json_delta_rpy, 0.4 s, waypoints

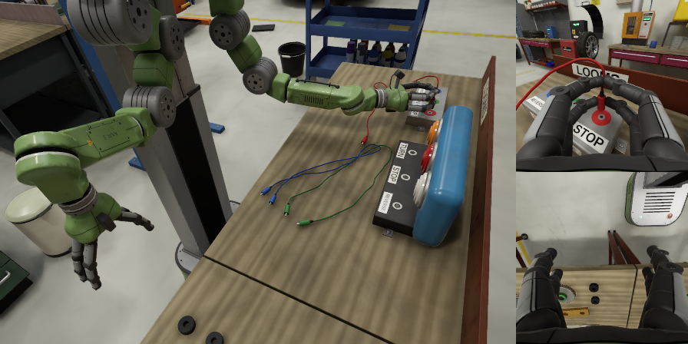R 176 -473 986, 0 0 -100, 0 100 0, 126, tips 18 -74 147, 18 74 147, -18 74 147, -18 -74 147. L 660 381 961, 86 51 -5, 51 -86 0, 0, tips 19 8 143, 18 -4 142, -18 -12 144, -18 11 144. Base. Camera 651 -608 1513, -42 59 -69, 87 48 -11

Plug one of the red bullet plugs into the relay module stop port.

{"right": {"position": {"x": 0.0, "y": 0.1, "z": 0.0}, "rotation": {"roll": 0.1, "pitch": 0.0, "yaw": 0.0}}, "left": {"position": {"x": 3.5, "y": 1.9, "z": -12.9}, "rotation": {"roll": -0.3, "pitch": -0.3, "yaw": 0.0}, "thumb": {"thumb_x": 0.0, "thumb_y": -24.0, "thumb_z": -15.0}, "index": {"index_x": 0.0, "index_y": 30.8, "index_z": -22.0}, "middle": {"middle_x": 0.0, "middle_y": 38.3, "middle_z": -26.0}, "ring": {"ring_x": 0.0, "ring_y": -37.7, "ring_z": -25.8}}}
